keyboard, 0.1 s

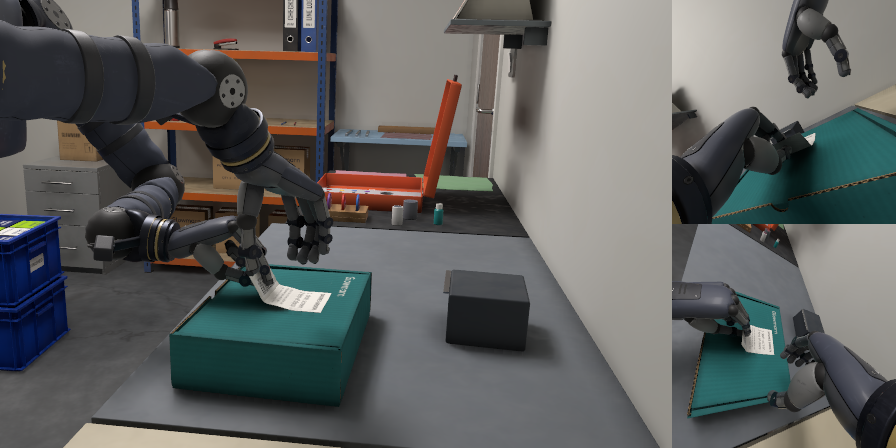R -65 225 733, 0 100 0, 64 0 76, 55, tips 15 12 124, 21 82 126, 4 82 125, -13 83 122, -27 84 110. L -92 292 841, 74 66 -14, -67 74 -3, 0, tips 16 -45 121, 17 -53 124, 6 -45 63, -10 -43 56, -22 -42 51. Base. Camera 386, 1 24 97, 100 -3 0

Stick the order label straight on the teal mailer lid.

R> x1 L> thumb 0 1 1
